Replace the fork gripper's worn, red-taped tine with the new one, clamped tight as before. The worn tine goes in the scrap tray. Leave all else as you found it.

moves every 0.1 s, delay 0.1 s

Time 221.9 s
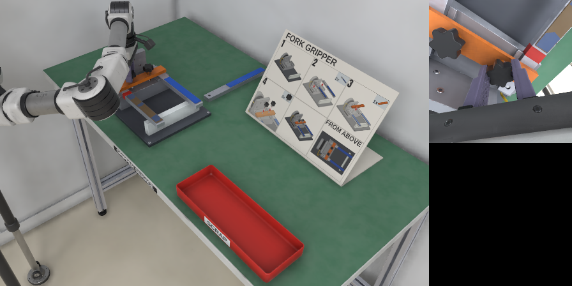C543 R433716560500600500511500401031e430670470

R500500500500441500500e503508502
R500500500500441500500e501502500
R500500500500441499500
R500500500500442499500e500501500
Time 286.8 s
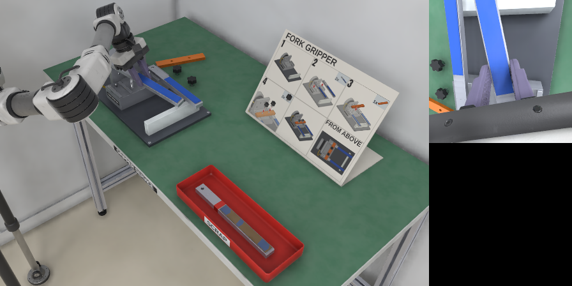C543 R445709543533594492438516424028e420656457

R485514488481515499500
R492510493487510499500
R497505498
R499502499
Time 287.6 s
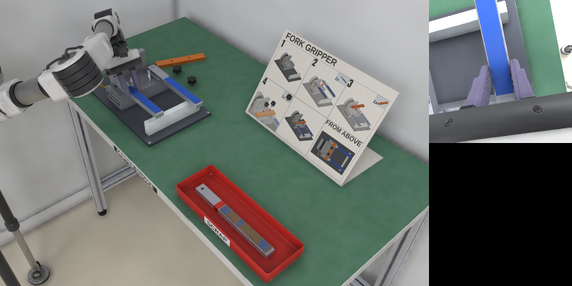C543 R438716537529588463422500437028e422650470

R499502500
R499505500
R499507500
R500506500
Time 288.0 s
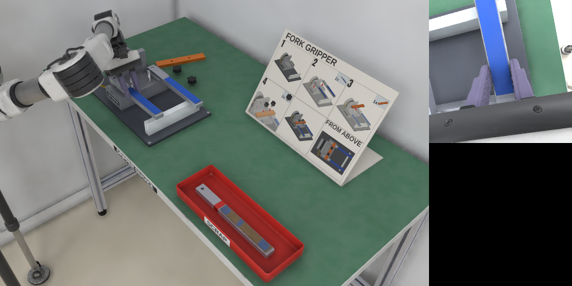C543 R438718537529588463422500437028e422651470

R500505500
R500504500
hold
R500501500
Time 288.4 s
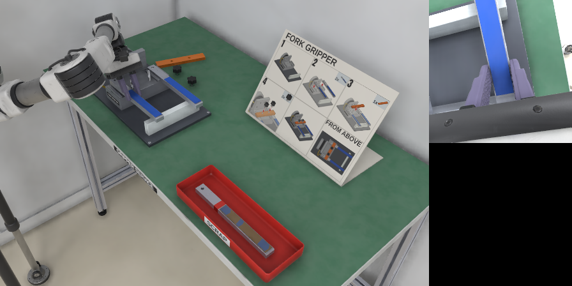C543 R438720537529588463422500437028e423652470

hold
hold
hold
R500501500
R500503500
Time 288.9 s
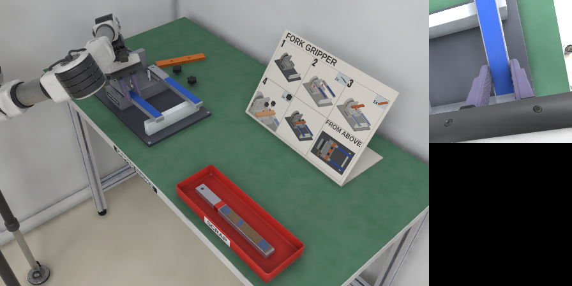C543 R438720537529588463422500437028e423652470

R500505500
R500505500501500500500
R500505499502500501500
R500505499503500502500
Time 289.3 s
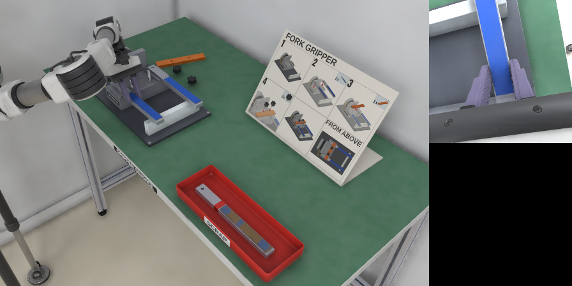C543 R438723537529589465422500437028e423653469

R500505500502500502500
hold
hold
hold
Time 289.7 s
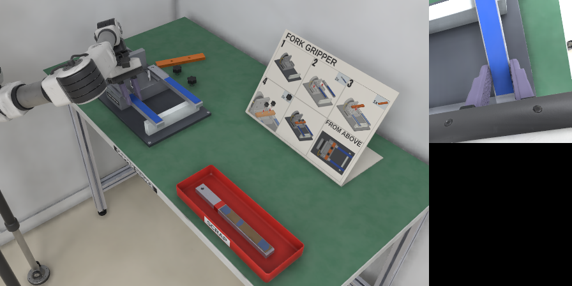C543 R438724537527590466422500437028e424654468

R500499500500500500500
hold
hold
hold
R500500500500500500522
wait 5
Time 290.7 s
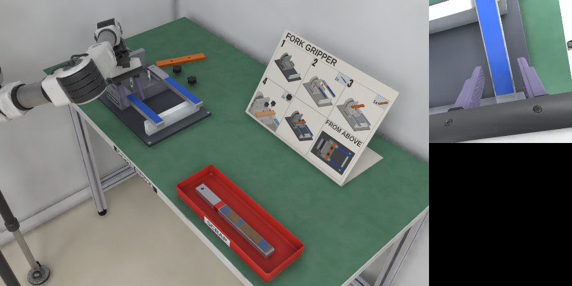C543 R438724537527590466422500437050e424654468

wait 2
R500494500
R501488501502499500500
R505484507509494500500
R511484514517488500500
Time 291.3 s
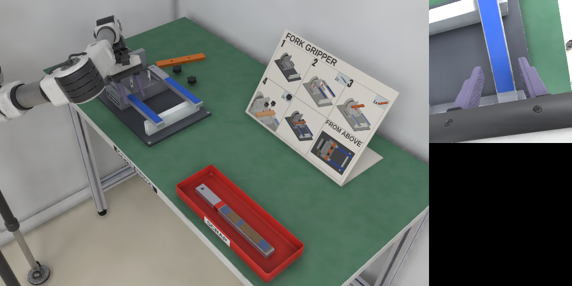C543 R439720538528592472424503435050e422654466

R520485524521484499500e503532471
R528486532520481498500e509542481
R536489543517479496500
R541491551514477495500
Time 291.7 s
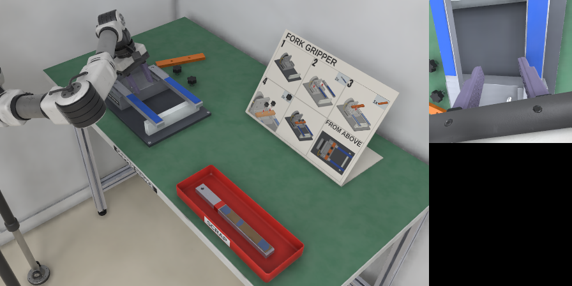C543 R449715551533594505443524421050e425666458

R540493558510476494500
R537497560505476494500
R531500563500477493500
R526503564497478493500
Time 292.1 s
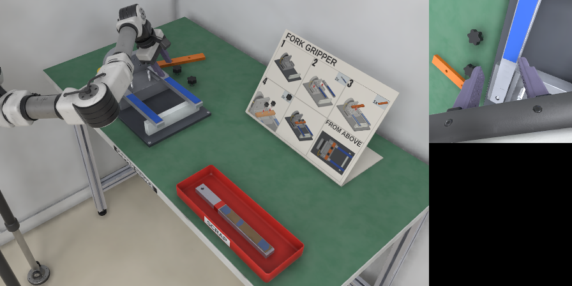C543 R465713574535591523474533409050e431672472

R520506566495478493500
R514509567493478494500
R508512567491479494500
R503516565488480493500
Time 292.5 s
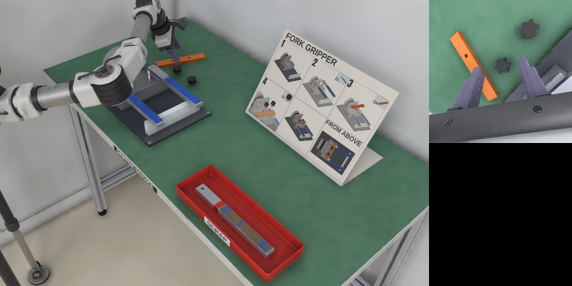C543 R471716601534591525505525403050e434673498

R499522559486482492500
R497526551485483491500
R498527534488487492500
R499523519492492494500
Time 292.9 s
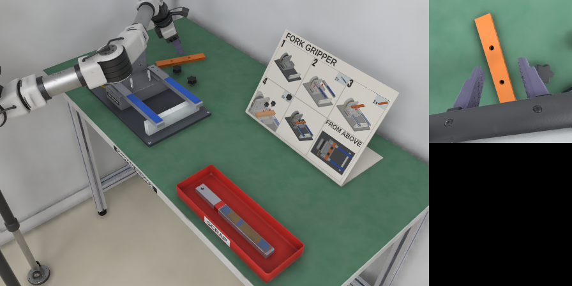C543 R471724620538591517528506404050e430675519

R500514506496496496500
hold
R500501500
hold
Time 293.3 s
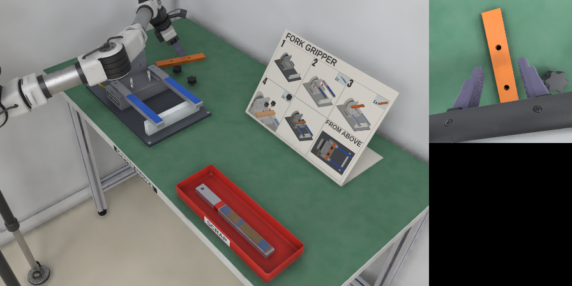C543 R471729623541590514533500406050e428677526

R500502500
R500508500
R500516500
R500520500
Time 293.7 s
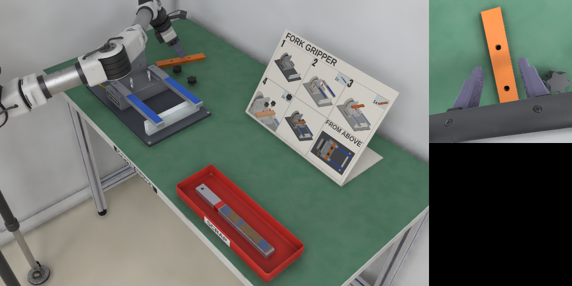C543 R471731623541590514533500406050e428678526

R500520500
R500515500
R500510500
hold
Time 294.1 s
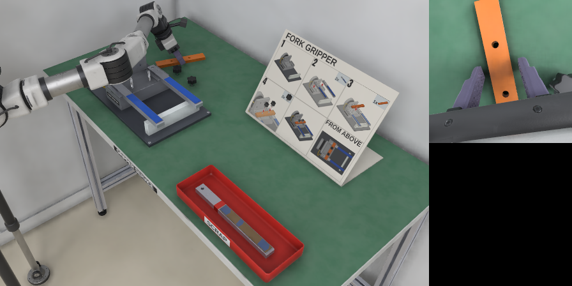C543 R471738623541590514533500406050e429681526

hold
R500500500
R500500500500500500460
R500500500500500500460
R500500500500500500460
hold
R500500500500500501460
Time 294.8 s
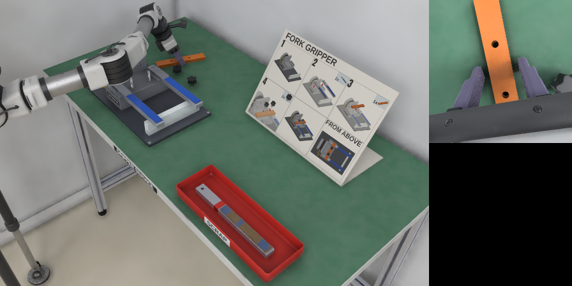C543 R471739623541590514533500406038e429682526

R500500500500500501468
hold
hold
hold
hold
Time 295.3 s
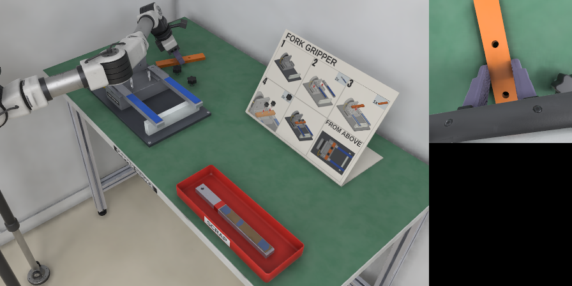C543 R471739623541590515533500406031e429682526

R500494500
R500487499
R503475496502499501500
R506466490505497501500
R513462477507495501500
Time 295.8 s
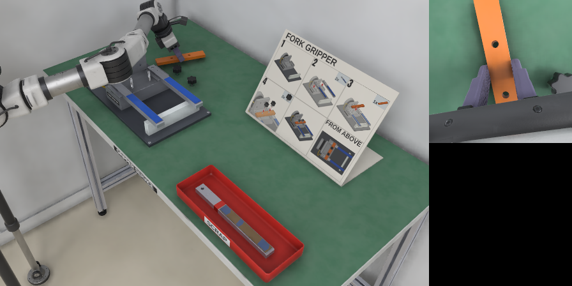C543 R471732622540590516534502406031e430678522

R519463466506494501500
R523467456504494501500
R523472451502495500500
R519477447500495498500
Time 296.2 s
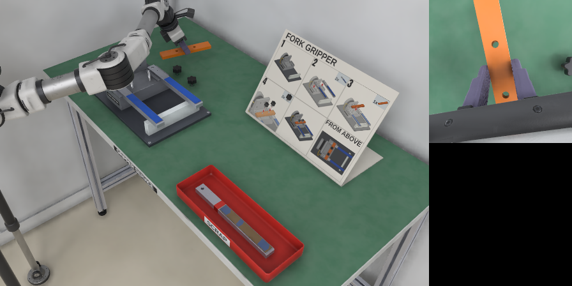C543 R479718607537589526541509409031e433673503

R513480445497495497500
R502483443495494497500
R489485444494494498500
R472488450494494499500e491491452
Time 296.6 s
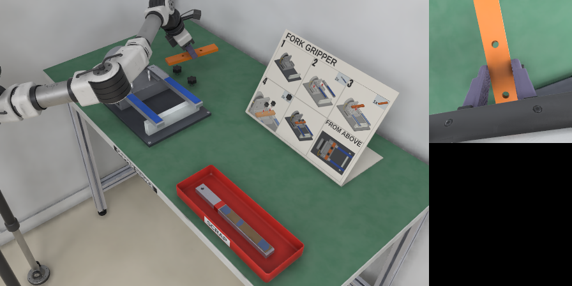C543 R483711588538589526547505412031e433670487

R458492459495494500500
R448496470496494501500
R443499479497494502500
R440501486499494502500
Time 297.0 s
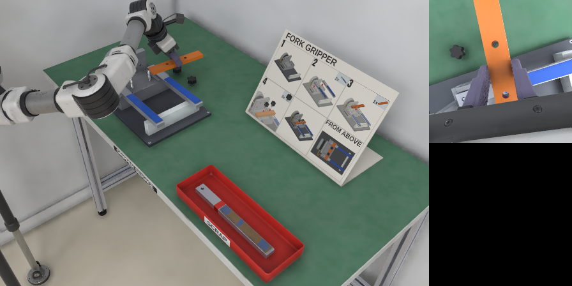C543 R465708569537590523556499417031e427666466

R441503491500495501500
R450506494501495500500
R462508497501495500500
R478509499
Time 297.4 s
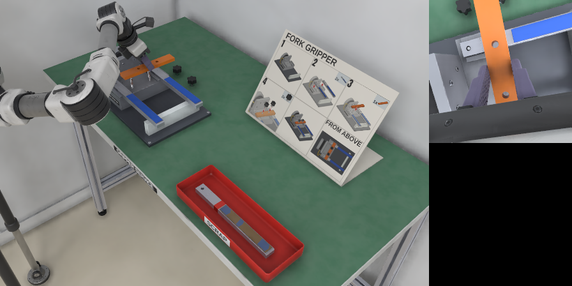C543 R444709565535590526562499421031e425665459

R491506501
R498504501
R500502500501500500500
hold
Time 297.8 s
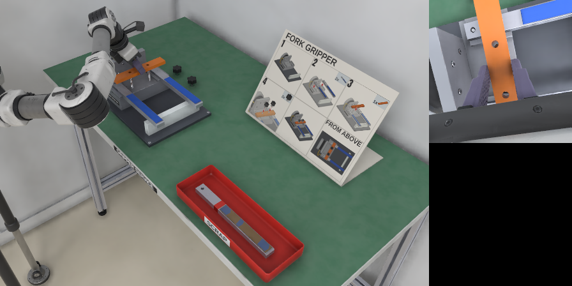C543 R440712565534590527563500423031e425666459

hold
hold
R500500500
R500503501
R500505501
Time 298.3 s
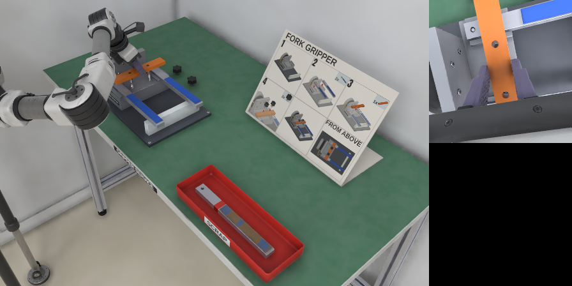C543 R440712565534590528563500423031e425666459

R500506500
R500505500
R500505500
R500505500
